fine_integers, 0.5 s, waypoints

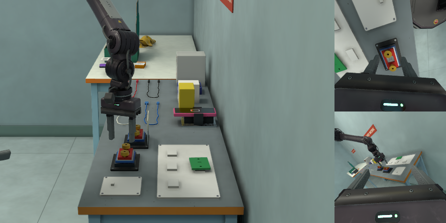R 306 -183 249, 51 86 -7, 76 -49 -44, 110. L 423 305 93, 0 0 -100, -99 11 0, 56. Base. Camera 963 -1161 651, -25 92 -29, 96 26 0
30580,-18308,24940,-17241,-5145,-12360,11000,42316,30516,9263,-20980,23329,-8,5618,0,0,0

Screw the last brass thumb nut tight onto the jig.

30620,-18314,24929,-17241,-5133,-12354,11000,40828,29997,11767,-28676,12828,-17,5618,-12,8,0
